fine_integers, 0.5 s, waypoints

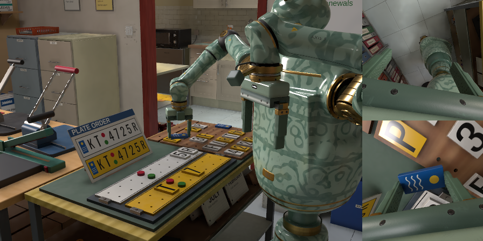R 205 -589 75, 1 1 -100, -98 19 -1, 75. L 364 266 357, 0 0 -100, 0 -100 0, 110. Base. Camera 839 952 629, -37 -89 -28, -92 39 -1
20460,-58880,7476,-19882,24161,7,7494,36439,26598,35684,-31409,2,39,11000,0,0,0

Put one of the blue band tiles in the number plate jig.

30350,-47605,7630,-26697,16218,-13,6501,36443,26620,35679,-31426,-10,6,11000,14,12,-1
